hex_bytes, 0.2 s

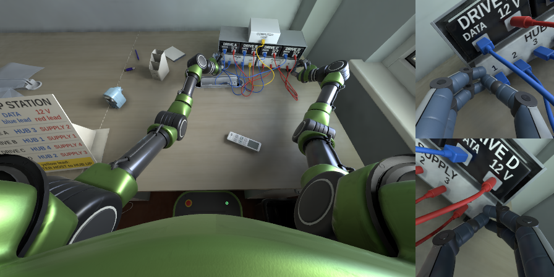R 510 509 742, -3 27 96, 74 -65 20, 0, tips 0 -3 145, 12 6 146, -12 6 146. L 68 509 803, 30 23 93, 74 56 -37, 0, tips 0 3 144, 12 -7 146, -12 -4 147. Base. Head 0 62. Camera 1325, 0 88 47, 100 0 0

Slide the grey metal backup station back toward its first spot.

81D80C8097BB7E9980FFF8008008008008008008008008008207F48008347D56FCFFF80080D7F8800800800800800800800800800800800
